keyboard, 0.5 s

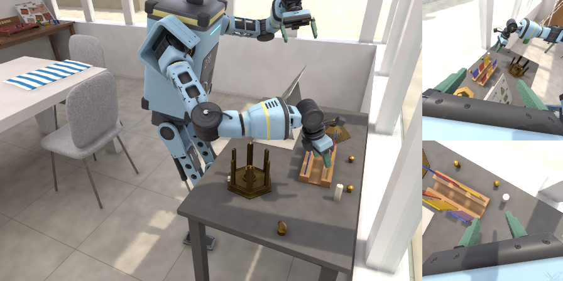R 355 638 832, 37 92 12, 30 0 -95, 55. L 355 344 1279, 6 57 -82, -100 10 0, 110. Base. Camera 806, -2 55 84, 100 4 0

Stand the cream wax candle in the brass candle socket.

R> d54 f60 s20 i1 e12 l6
